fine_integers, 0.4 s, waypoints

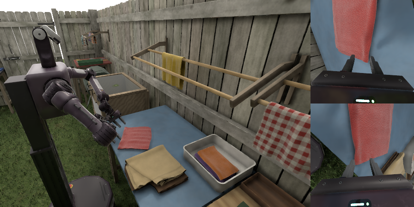R 341 -135 65, 51 -27 -82, 72 -38 58, 44. L 436 37 64, 51 -28 -81, -72 38 -58, 44. Base. Camera 142 -1091 811, 43 79 -44, 88 -48 -1
34147,-13478,6508,22132,13331,4278,4400,43577,3749,6421,-14076,23357,-7527,4392,0,0,0

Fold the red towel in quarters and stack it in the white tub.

33987,-13448,7244,22280,13612,4209,4400,43157,3997,7083,-14309,23444,-7098,4392,7,-12,2
